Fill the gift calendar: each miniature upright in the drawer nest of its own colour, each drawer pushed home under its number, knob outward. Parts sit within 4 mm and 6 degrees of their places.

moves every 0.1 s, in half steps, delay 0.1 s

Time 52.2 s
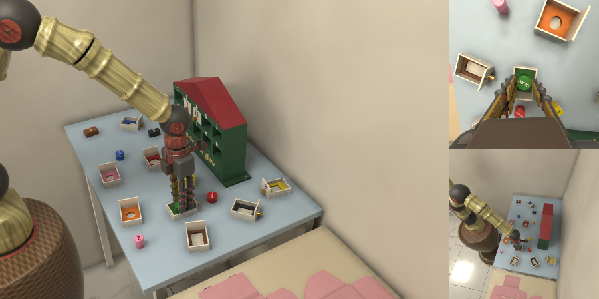C536 R472709476500600500437500578037e395571458

R500496500
hold
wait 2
R496498500500500500528
hold
hold
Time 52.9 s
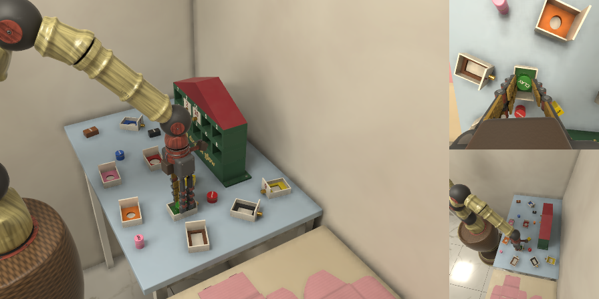C536 R472709476500600500437500578037e395571458

hold
hold
hold
hold
hold
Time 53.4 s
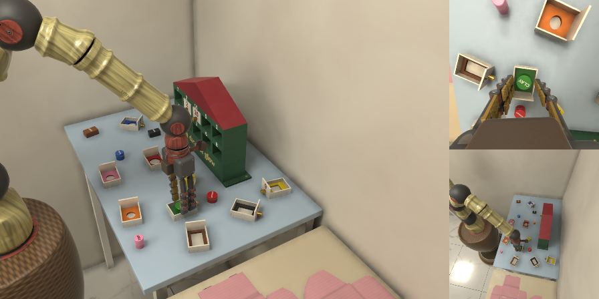C536 R472709476500600500437500578060e395571458

hold
hold
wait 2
R503496502497504505500
R510496506494508510500
R524498514491514520500
